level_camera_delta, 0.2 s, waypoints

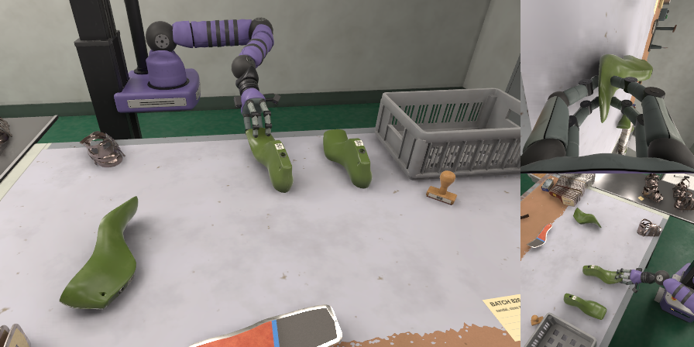R -1 475 893, 21 50 -84, 22 -86 -46, 11, tips 18 -15 146, 18 12 144, -18 10 145, -18 -15 147. Camera 528, 0 56 83, 100 0 0

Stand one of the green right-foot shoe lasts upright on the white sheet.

R499507501502500500489t500522489i500472485m500463474r500537478
